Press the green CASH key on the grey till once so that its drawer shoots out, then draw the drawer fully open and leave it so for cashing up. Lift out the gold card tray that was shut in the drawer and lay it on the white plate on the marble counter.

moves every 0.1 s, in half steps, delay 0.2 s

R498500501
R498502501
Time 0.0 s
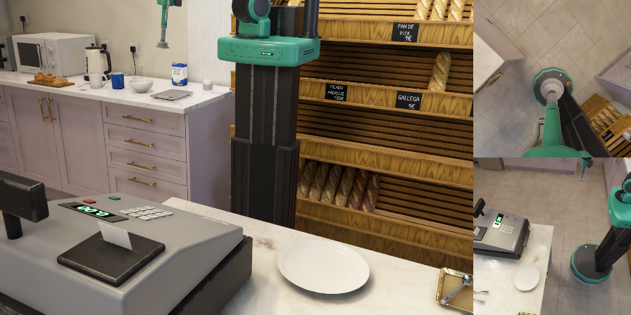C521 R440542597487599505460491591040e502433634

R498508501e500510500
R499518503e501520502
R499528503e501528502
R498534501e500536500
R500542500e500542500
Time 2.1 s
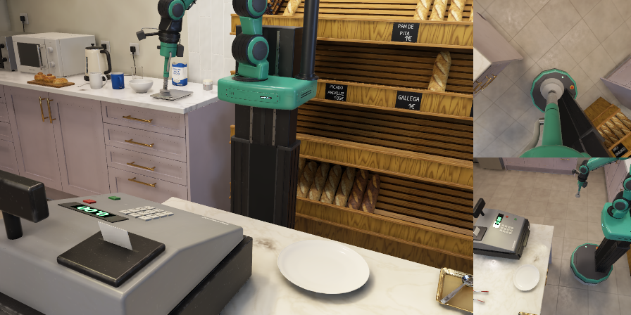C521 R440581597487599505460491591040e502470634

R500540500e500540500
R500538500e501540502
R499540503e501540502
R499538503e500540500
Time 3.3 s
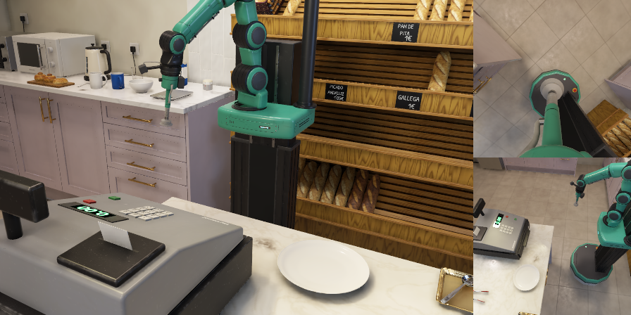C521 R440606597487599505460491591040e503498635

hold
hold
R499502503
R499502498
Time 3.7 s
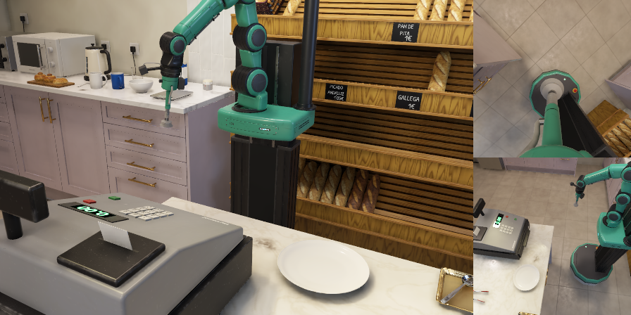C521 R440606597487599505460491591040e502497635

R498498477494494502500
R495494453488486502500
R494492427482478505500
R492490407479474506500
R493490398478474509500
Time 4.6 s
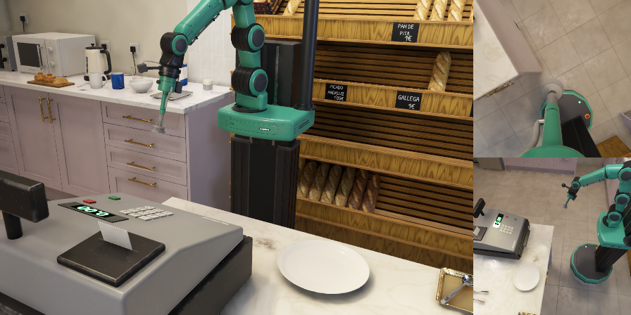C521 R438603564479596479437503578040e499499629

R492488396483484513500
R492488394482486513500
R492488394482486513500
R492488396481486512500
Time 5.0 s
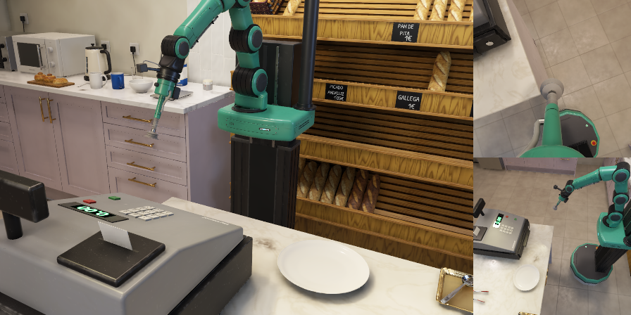C521 R437600541474590465428505569040e496501621

R492488396480488510500
R492488396478492509500
R492490396478496509500
R492492396478500504500
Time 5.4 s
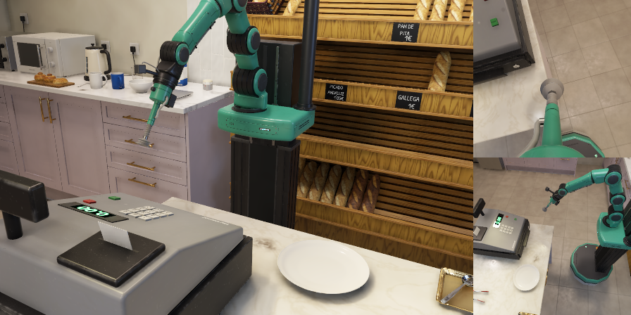C521 R435598517470582451422509562040e492505611

R492494396477502500500
R492496396475506497500
R492498396474510495500
R492500396471512492500
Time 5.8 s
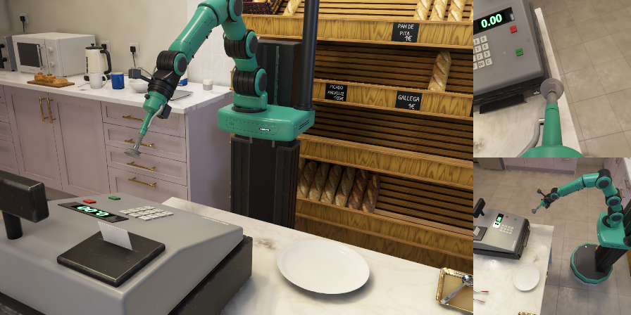C521 R434597494469573439423518561040e488513599

R491502398472514487500
R490504407473514487500
R492502417476514488500
R495502436481510490500
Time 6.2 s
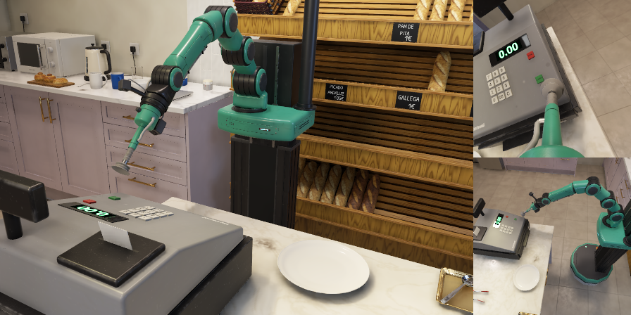C521 R432598471468563430432536564040e485525586

R496500456485506493500
R497498480490504495500
hold
hold
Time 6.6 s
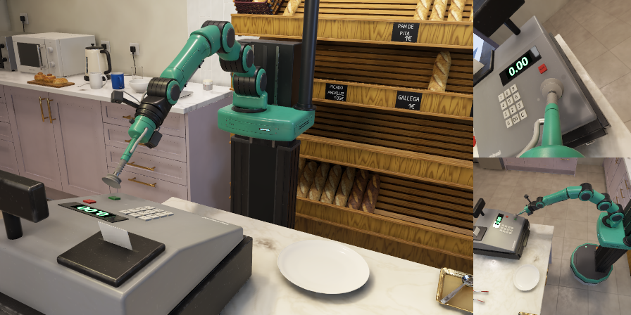C521 R431599460467558425438546563040e483532581

hold
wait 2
R500498504
R498498505
R498496505
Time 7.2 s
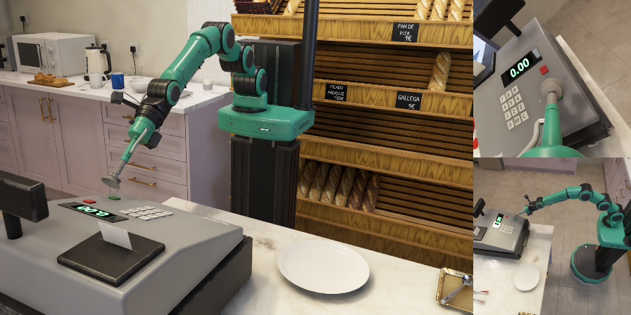C521 R431598460467557425438547563040e483532580

hold
hold
hold
R504502494500498500500
R508506486
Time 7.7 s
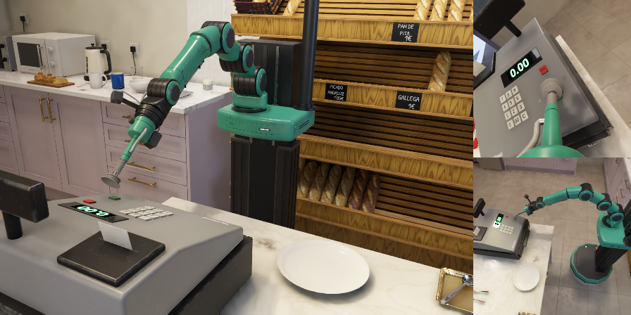C521 R431598460467557425438547563040e483532580

R503514486
R498516488
R495518493
R495514493
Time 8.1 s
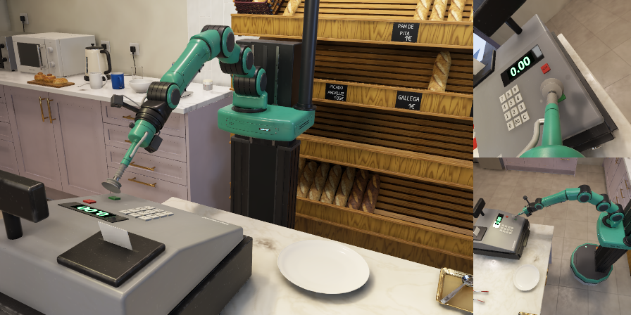C521 R432601457468558425438547563040e483535579

R497512497
R497510499
R498508501
R499504503
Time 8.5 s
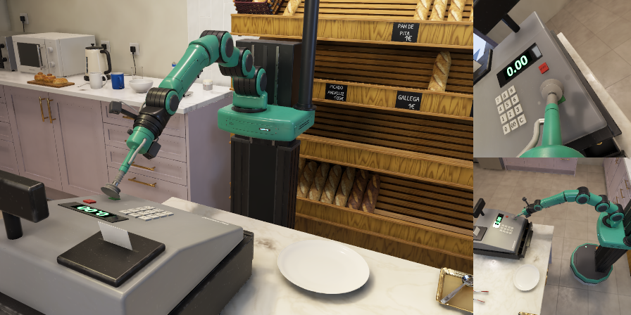C521 R431603455468557425438547562040e482539576

R502494510
R505480518
R506468521
R509462522
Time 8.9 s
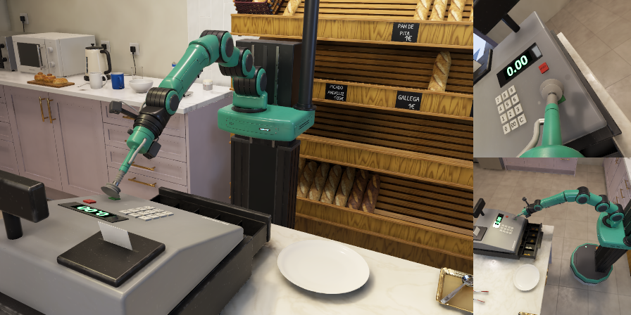C521 R432602456468558425438547563040e483537578

R517460528500498500500
R525466531
R517476523
R506492510
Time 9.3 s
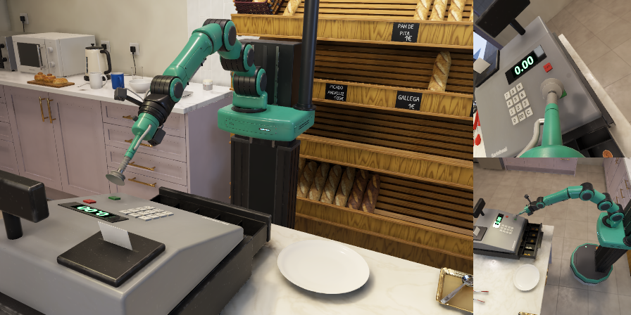C521 R435594462468557424437547562040e486528583

hold
R498500501
R501498504
R519506512500496500500
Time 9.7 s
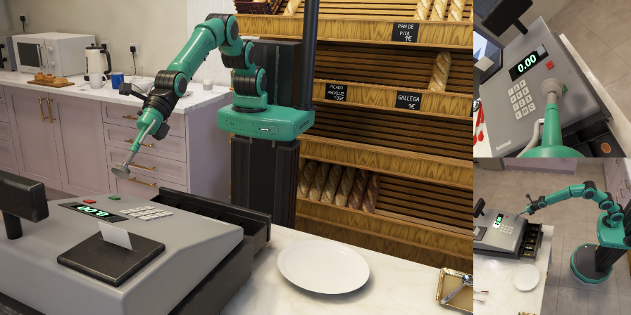C521 R436594463469558425437547562040e486527584

R542516520502494499500
R562524528504492499500
R574530532504492499500
R579534534506490498500
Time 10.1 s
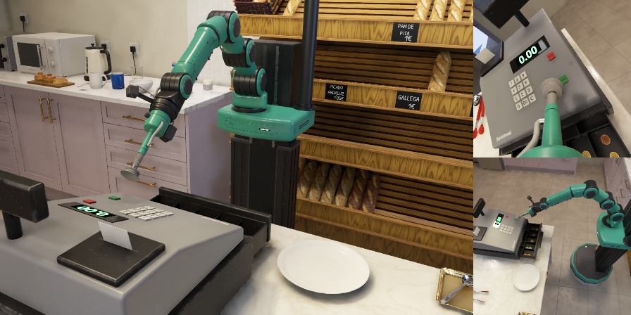C521 R445597466472559424435546560040e489523586

R579534534506490498500
R572530530506490498500
R563528525504490499500
R561528524504490499500
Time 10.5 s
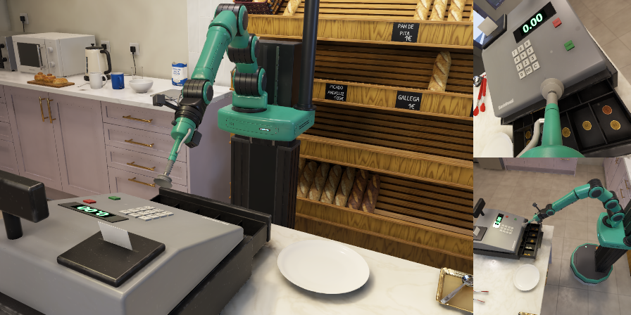C521 R461605473478562425431545557040e495519589

R562542528505490496500
R558556527505492496500
R543564522506494498500
R526562518506496498500
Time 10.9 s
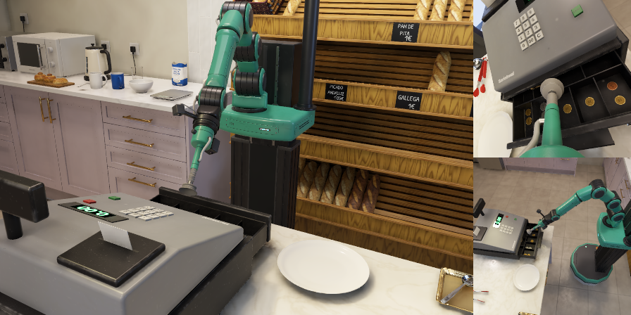C521 R474614478483565425428544554040e498519589

R516548513504496499500
R511530513
R512512521502498499500
R515500533
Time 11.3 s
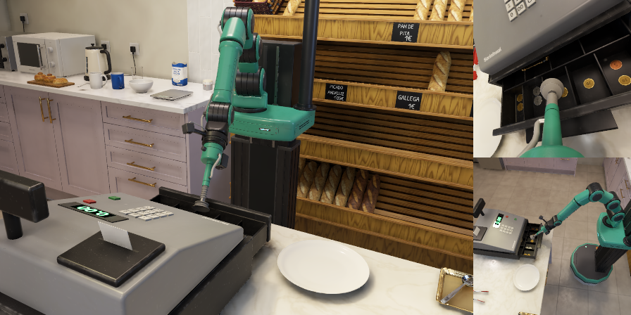C521 R479625481486567427427543554040e499522585

R517496539502498499500
R520498542502498499500
R529500553504496499500
R535500564506494500500
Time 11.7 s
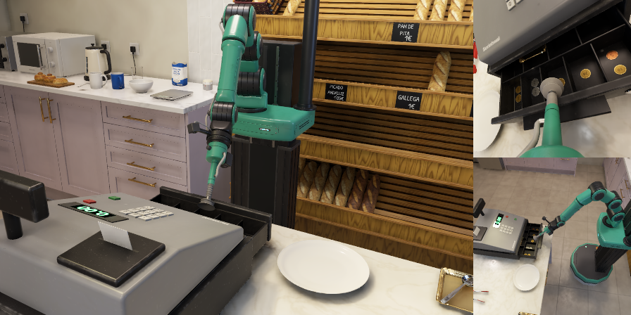C521 R482625488487568428427542553040e500519589

R536500566
R533498564504496499500
R533498564506494498500
R533498564504494499500
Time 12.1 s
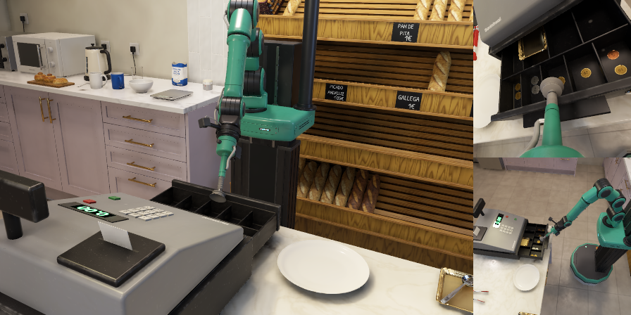C521 R490626502490570430425541552040e503513596

R533498564504494500500
R532498563504494500500
R530498555504494499500
R525498548504496499500
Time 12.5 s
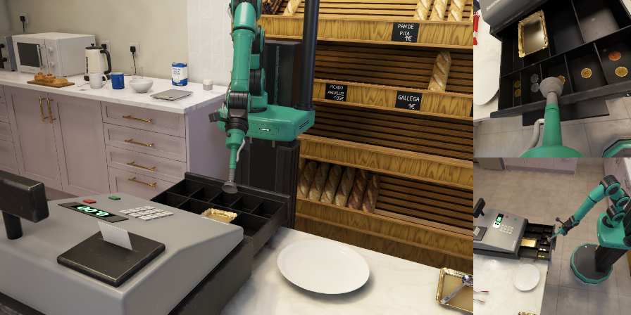C521 R497626515493573432423539550040e506509604

R519498538504496499500
R513500529
R510500520502498499500
R506500515
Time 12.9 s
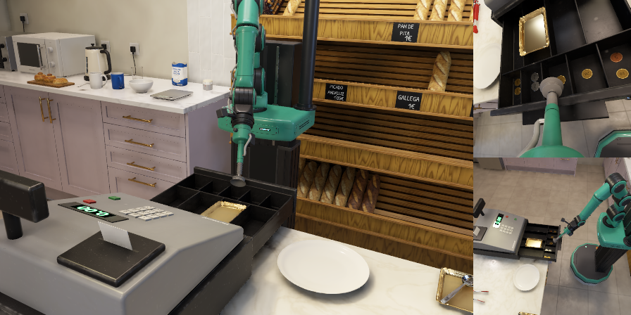C521 R502626524495574433422539548040e508506609

R503498507500498500500
hold
hold
R493484494506502500500
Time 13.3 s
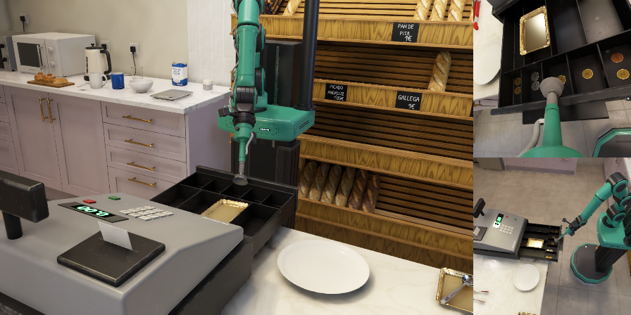C521 R503626525496574433421539548040e508506610

R486468480510504498500
R481460460515504499500
R476466449519504499500
R479474435523502498500
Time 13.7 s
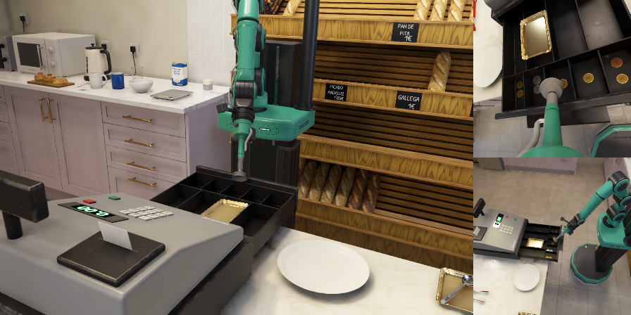C521 R501621521495579438422536552040e508504611

R483488423527500498500
R484502418529500497500
R484510418529502497500
R482514424525502497500
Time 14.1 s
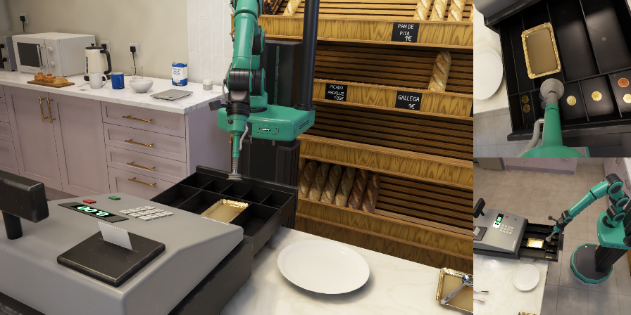C521 R498618504496589455423526558040e506510599

R477522434518502497500
R477524451510504498500
R481520467504504500500
R488512481
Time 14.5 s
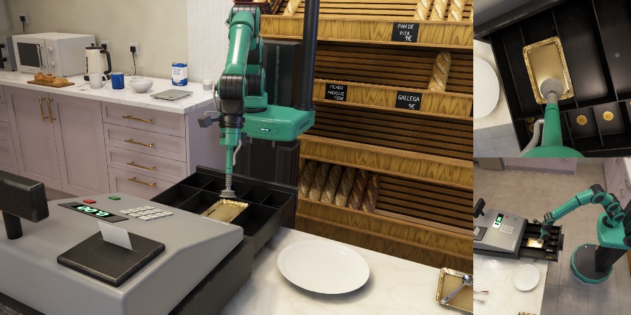C521 R493623489497595470425518563040e503524582

hold
hold
hold
hold
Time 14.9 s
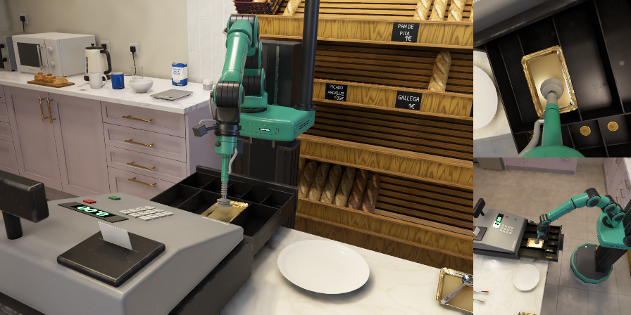C521 R492625486496596471425517564040e502527579

hold
hold
R500498500
hold
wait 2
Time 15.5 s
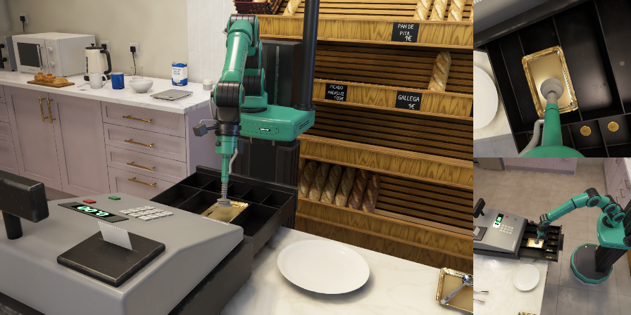C521 R492625486496595470425517564040e503527579

R500506500502500499500
R501516497
R501520497
R499518498
R498516494
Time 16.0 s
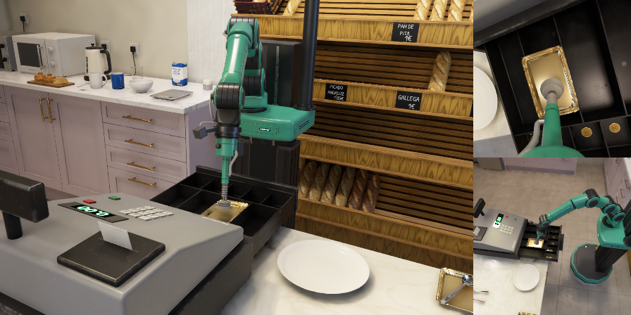C521 R492627485497596471425517564040e502529577

R497520493
R497522493
R498522494
R499516498
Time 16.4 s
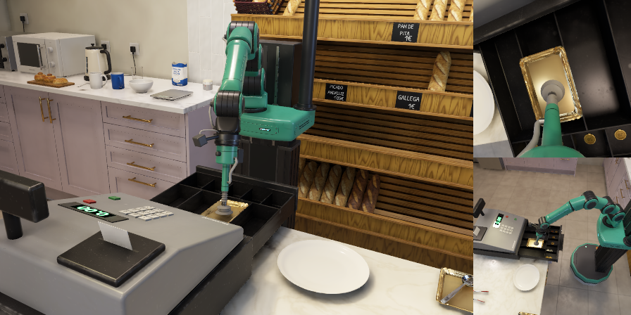C521 R492631483497596471425517564040e502533575

hold
hold
hold
R499504503500500500460
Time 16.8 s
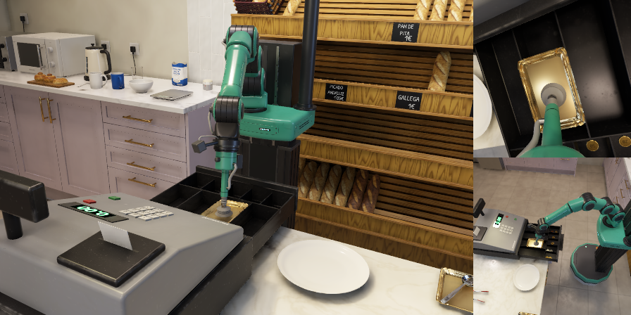C521 R492633482497596471425517564040e502534574

hold
hold
hold
hold
hold
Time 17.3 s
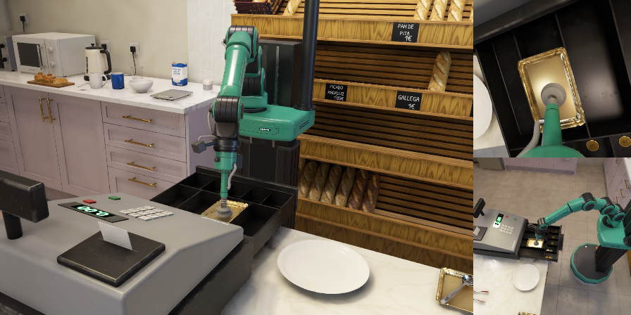C521 R492632482497596471425517564000e502534574

hold
hold
R502496512
R503478514
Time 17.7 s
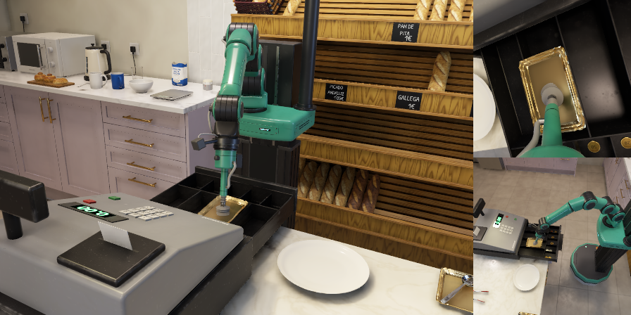C521 R491632481496594466425520564000e502532575

R504446511510502498500
R503418514506508498500
R503426531507516495500
R503454546508526493500
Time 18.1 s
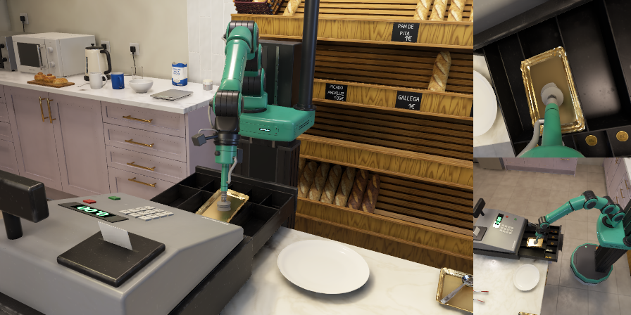C521 R492624482497595469426519565000e503527579

R504470550507530491500
R506476549506530489500
R506478549506530489500
R504480550505530490500
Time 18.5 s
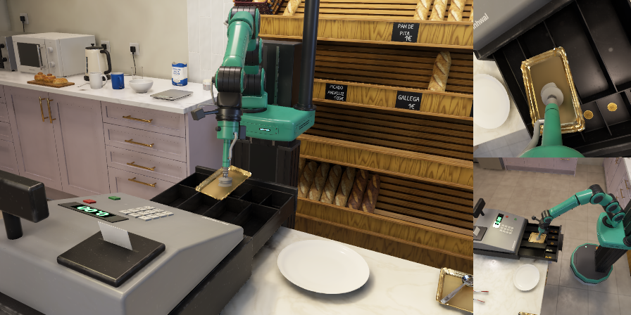C521 R493615491496595470441522578000e504519587

R504478550505530490500
R506478549506530489500
R504480545506528489500
R504484539506530489500
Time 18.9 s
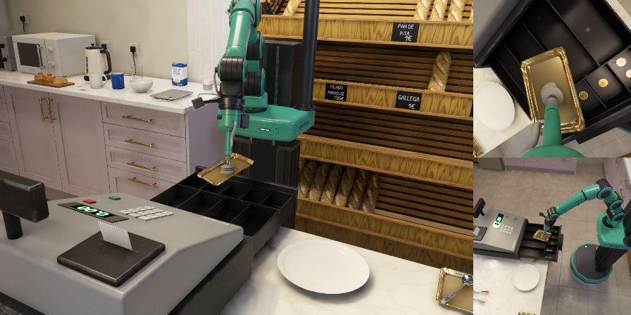C521 R494610502496595470462526589000e505512596

R500490523504554481500
R499496509501580474500
R499500503501594470500
R499498503502596467500
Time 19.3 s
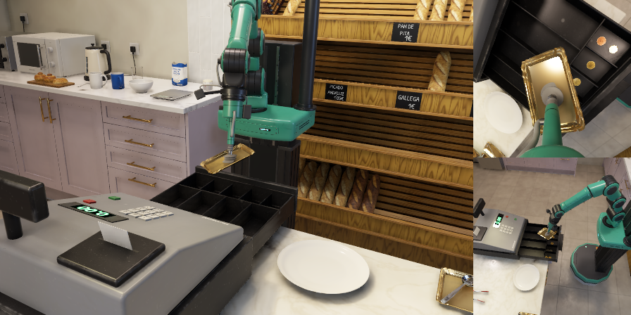C521 R495607508495596471498529596000e505509599

R500498504500596466500
R500498504498596467500
R500498504496596467500
R500498504495598465500
